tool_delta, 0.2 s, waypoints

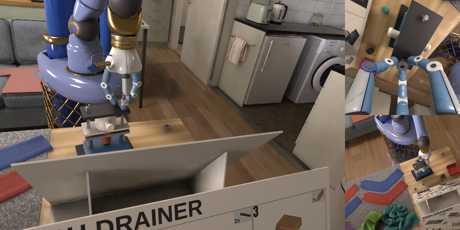R -96 314 565, 0 100 0, -34 0 94, 24, tips 0 -20 147, 17 10 147, -17 10 146. Base. Camera 1285, 6 52 85, 99 -12 0

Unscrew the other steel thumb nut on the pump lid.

R500500500500500500483t500500499i499500499m503498500 B500500500
